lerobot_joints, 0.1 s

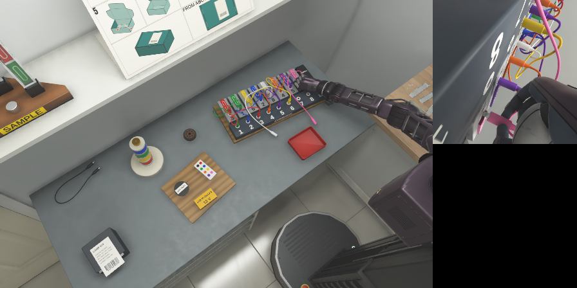R joints 42 32 -56 53 44 6 -63, 688 -239 73, 86 -35 -37, 40 91 7, 1, tips 13 29 90, 16 47 92, 5 38 52, -9 37 46, -19 36 42. Torso joints 846. Base. Camera 174 565 1261, 35 -23 -91, -58 -82 -2
{"j1.pos": 41.7, "j2.pos": 32.0, "j3.pos": -56.4, "j4.pos": 52.6, "j5.pos": 44.3, "j6.pos": 6.2, "j7.pos": -62.6, "grip.pos": 1, "thumb_x.pos": 13.5, "thumb_y.pos": 29.0, "thumb_z.pos": 90.4, "index_x.pos": 15.6, "index_y.pos": 46.8, "index_z.pos": 92.1, "middle_x.pos": 5.2, "middle_y.pos": 38.4, "middle_z.pos": 51.9, "ring_x.pos": -8.6, "ring_y.pos": 37.0, "ring_z.pos": 46.0, "little_x.pos": -18.6, "little_y.pos": 35.7, "little_z.pos": 41.8, "t1.pos": 846.3, "forward.pos": 0.0, "left.pos": 0.0, "turn_left.pos": 0.0}

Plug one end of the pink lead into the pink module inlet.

{"j1.pos": 41.3, "j2.pos": 32.1, "j3.pos": -56.3, "j4.pos": 52.7, "j5.pos": 44.3, "j6.pos": 6.5, "j7.pos": -62.6, "grip.pos": 0, "thumb_x.pos": 16.4, "thumb_y.pos": 43.6, "thumb_z.pos": 82.5, "index_x.pos": 18.7, "index_y.pos": 31.8, "index_z.pos": 82.1, "middle_x.pos": 5.2, "middle_y.pos": 37.9, "middle_z.pos": 52.0, "ring_x.pos": -8.7, "ring_y.pos": 37.5, "ring_z.pos": 45.4, "little_x.pos": -18.5, "little_y.pos": 35.6, "little_z.pos": 43.0, "t1.pos": 846.3, "forward.pos": 0.0, "left.pos": -0.1, "turn_left.pos": 0.0}
